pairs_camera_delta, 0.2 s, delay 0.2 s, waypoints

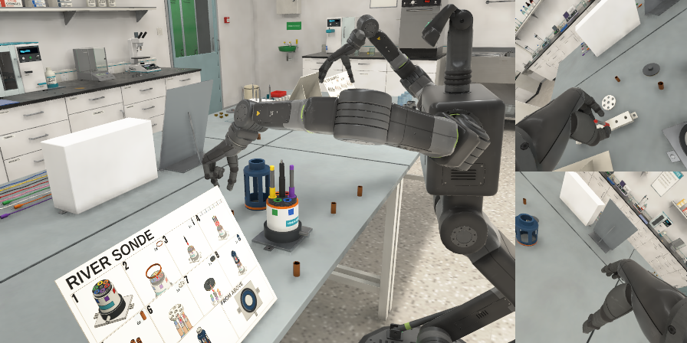R 307 -355 1635, 3 94 34, -96 -7 28, 96, tips 15 -12 123, 21 106 124, 4 106 125, -13 107 122, -28 104 102. L -92 35 1118, 4 94 35, 91 11 -40, 11, tips 15 -28 125, 15 -66 125, 7 -43 74, -10 -40 66, -22 -39 59. Base. Camera 626, -3 -94 -34

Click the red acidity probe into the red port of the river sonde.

R: position x=+0 y=+0 z=+0 rotation rx=+0.2 ry=+0.1 rz=+0.0 | L: position x=-46 y=+33 z=-13 rotation rx=-0.9 ry=-16.7 rz=-6.0 grip=+1 thumb thumb_x=+0 thumb_y=+1 thumb_z=-1 index index_x=+1 index_y=+0 index_z=+0 middle middle_x=+0 middle_y=+0 middle_z=-1 ring ring_x=+0 ring_y=+0 ring_z=+0 little little_x=+1 little_y=+0 little_z=-1 | base forward=+0 left=+1 turn_left=+0.0
